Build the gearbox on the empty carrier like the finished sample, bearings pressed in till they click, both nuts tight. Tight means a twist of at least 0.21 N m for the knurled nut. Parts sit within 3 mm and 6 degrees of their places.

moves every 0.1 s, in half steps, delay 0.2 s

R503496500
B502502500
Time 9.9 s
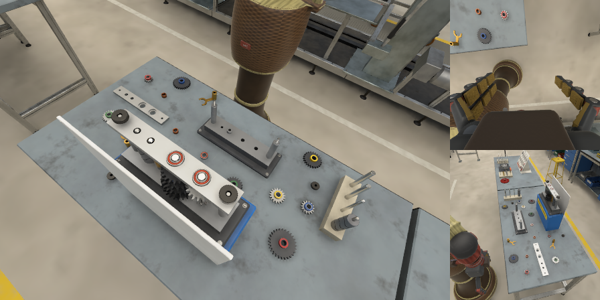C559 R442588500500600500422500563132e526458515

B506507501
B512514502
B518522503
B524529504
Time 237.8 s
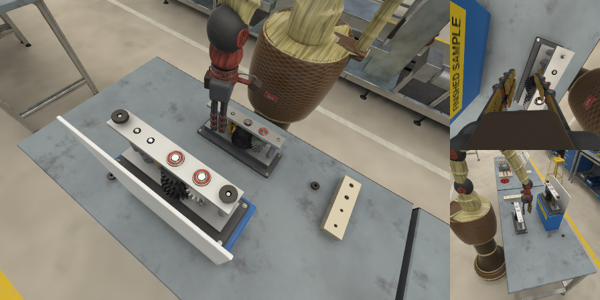C559 R507627350501600500522500598046e549471395

R397530515499476501500
R397530515499476501500
R399530514500476503500
R400530509500476503500
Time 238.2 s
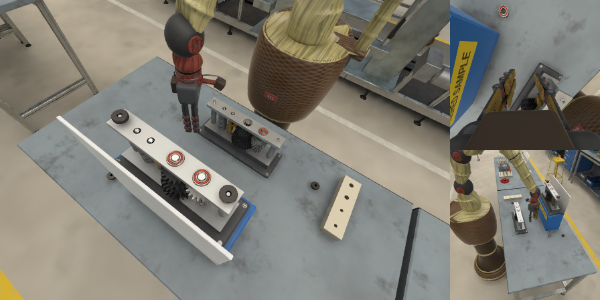C559 R485634352501600500504500600046e535479393

R400530501500474503500
R400532491500474503500
R408532473500474503500
R417534457500474503500
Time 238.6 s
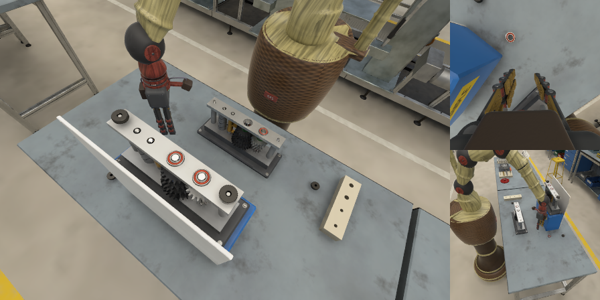C559 R463641353501600500485500599046e521490392

R431540445500472503500
R448548445499474504500
R470546459497480503500
R489540479499486501500
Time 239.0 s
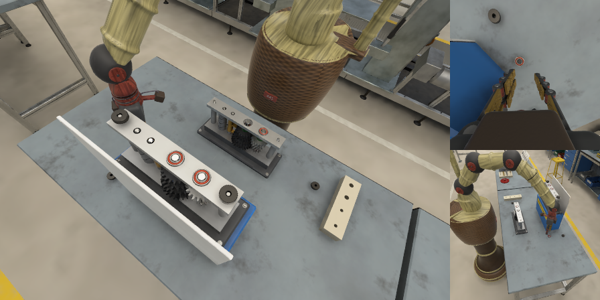C559 R446649344501600501466500594046e510505387

R500520494
R504506501
R503496500
R503496500499500501500
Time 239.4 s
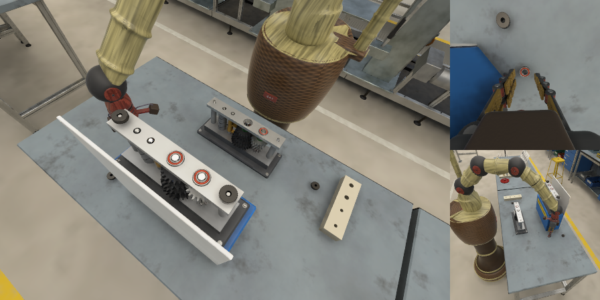C559 R443657340501600500459500591046e506515383

hold
R503502500
R503520500
R501538501
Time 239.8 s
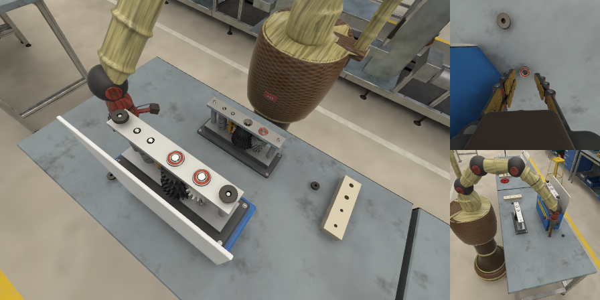C559 R443657340500600500458500591046e506514383

R501542501
R501532501
R503514500
R503500500
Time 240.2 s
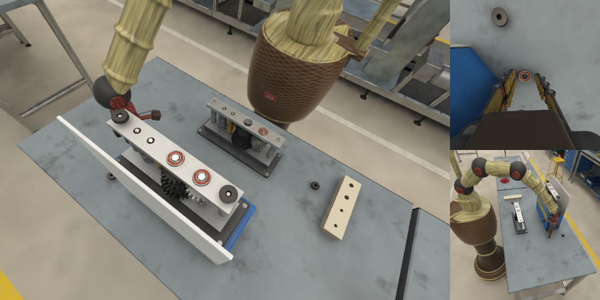C559 R443665340501600500459500591046e504520382

hold
R504496501500500500460
R501496501500500500460
R501496501500500500460
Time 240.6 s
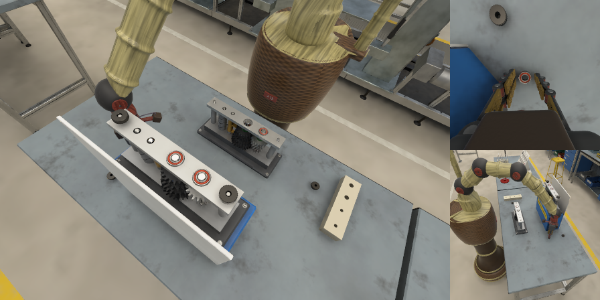C559 R443666340500600500459500591046e504521382

hold
R503496500500500503460
R503496500
R504496501500500500500
